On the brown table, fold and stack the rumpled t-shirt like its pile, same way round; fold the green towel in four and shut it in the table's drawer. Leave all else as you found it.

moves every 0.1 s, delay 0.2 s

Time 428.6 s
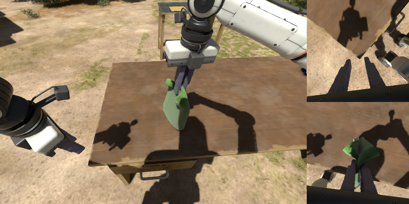C549 R524581331496600507598502519011e591535295 L440602290504599514578506438036e368539251 E500549

B434499510
B435499510
B436500509
B439500508
B444499508
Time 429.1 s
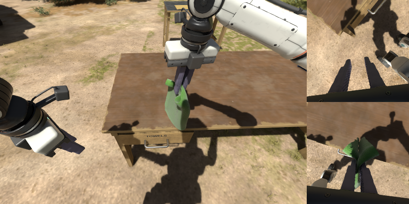C549 R524581331496600507598502519011e591535292 L440602291504599514578506438036e368539247 E500549

B451499507
B459500506
B467500505
B476500504
B486500502
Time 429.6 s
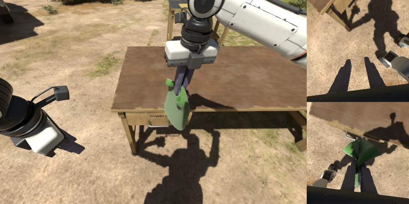C549 R524581331496600508598502518011e592535296 L440602291504599515578506438036e368539251 E500549

hold
hold
hold
hold
hold
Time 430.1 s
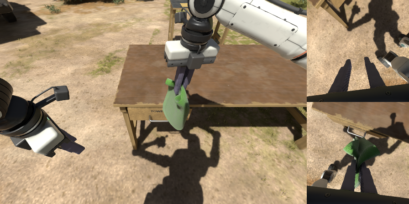C549 R524581331496600507598502518011e591535295 L440602290504599514578506438036e368539251 E500549

hold
hold
hold
hold
hold
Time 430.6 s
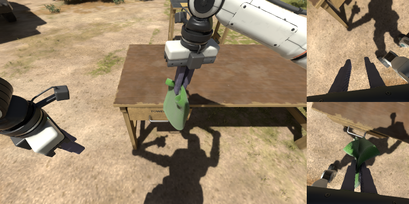C549 R524581331496600507598502518011e591535295 L440602291504599514578506438036e368539251 E500549

hold
hold
hold
hold
hold
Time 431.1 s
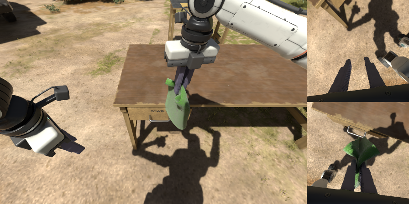C549 R524581331496600507598502518011e591535295 L440602291504599514578506438036e368539251 E500549

hold
hold
hold
hold
R502500500 L506506506501503500503
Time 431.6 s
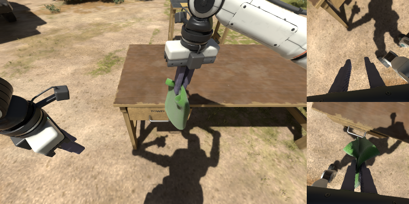C549 R524581331496600507598502518011e591535295 L440602291504599514578506438036e368539251 E500549

R504500500500501500500e504493498 L514512514503506500500
R507500501500502500500e508491496 L522519522505509500500
R509500501500503500500e508494496 L527523527506512500500
R509501500500503501500e509499496 L529525529506513501500
R510500500500503500500e508499496 L530526530507513501500
